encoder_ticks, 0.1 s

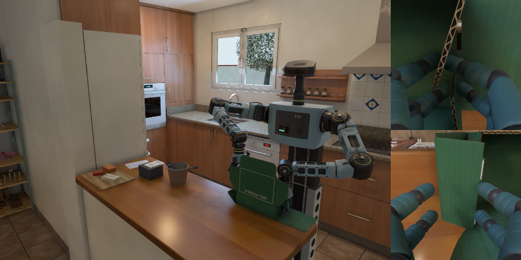R joints 106 44 -123 120 88 -58 -18, 406 -124 1050, 6 13 -99, -3 99 13, 46, tips 19 -31 131, 19 31 131, -19 31 131, -19 -30 131. L joints 53 40 -79 105 60 -84 -26, 410 126 955, 0 -1 -100, 0 100 -1, 0, tips 19 -7 123, 19 -22 129, -19 -8 128, -19 7 128. Torso joints 861. Base. Camera 1491 662 1627, -67 -70 -23, -72 69 -1
3250,2548,654,3408,3050,1393,1838,46,19,-31,131,19,31,131,-19,31,131,-19,-30,131,2654,2498,1152,3248,2729,1087,1758,0,19,-7,123,19,-22,129,-19,-8,128,-19,7,128,861,0,0,2048

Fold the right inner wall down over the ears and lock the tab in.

3238,2713,641,3483,3002,1512,1740,47,19,-31,131,19,32,131,-19,31,131,-19,-31,131,2651,2491,1146,3237,2721,1090,1760,0,19,-13,119,19,-17,129,-19,-4,127,-19,4,127,860,0,0,2048
